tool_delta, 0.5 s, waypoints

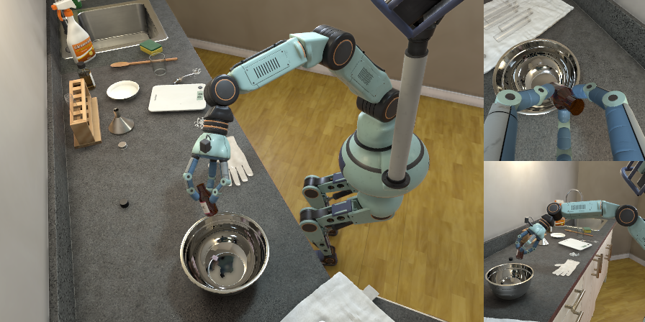R -93 656 501, -15 67 -73, -81 34 48, 28, tips 0 -24 146, 18 10 146, -19 10 146. Camera 838, -1 73 68, 100 1 0

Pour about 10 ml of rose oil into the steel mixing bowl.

R502411580528516519486t500512495i486492493m516492492
